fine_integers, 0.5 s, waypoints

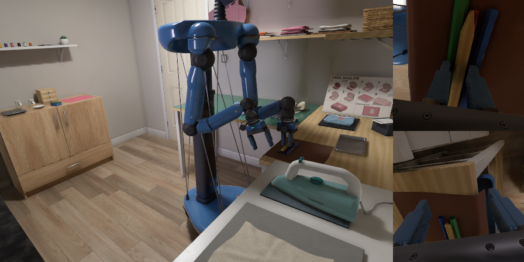R 357 -102 863, 43 0 -90, -90 0 -43, 85. L 422 61 830, 7 0 -100, 100 1 7, 26. Base. Camera 831 -1129 1380, -63 69 -36, 76 65 -6
35703,-10173,86310,-19771,19739,-4388,8500,42159,6133,83010,21748,21916,753,2628,0,0,0

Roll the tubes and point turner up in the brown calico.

35732,-10186,86237,-19771,19740,-4387,8500,42159,6133,83810,21590,21753,1095,2628,-2,-19,0
